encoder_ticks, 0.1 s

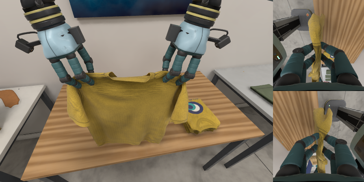R joints 142 40 -110 99 -42 91 55, 402 -116 491, -4 21 -98, -100 -1 4, 0, tips 18 -3 132, 19 11 132, -19 6 132, -19 -8 132. L joints 142 41 -110 99 -42 91 55, 402 121 491, -3 -21 -98, 100 0 -3, 0, tips 19 8 131, 19 -8 133, -19 -7 132, -19 8 132. Torso joints 778. Base. Head -3 42. Camera 137 -4 685, 74 -4 -67, -5 -100 0
3661,2505,794,3170,1576,3083,2676,0,18,-3,132,19,11,132,-19,6,132,-19,-8,132,3663,2513,793,3175,1572,3086,2679,0,19,8,131,19,-8,133,-19,-7,132,-19,8,132,778,0,0,2048,2013,2526

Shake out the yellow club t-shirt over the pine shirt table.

3691,2544,806,3249,1586,3074,2721,0,19,25,112,19,-30,101,-19,-32,101,-19,32,101,3694,2552,804,3253,1583,3076,2724,0,19,-20,113,19,34,100,-19,31,101,-19,-31,101,778,0,0,2048,2013,2526
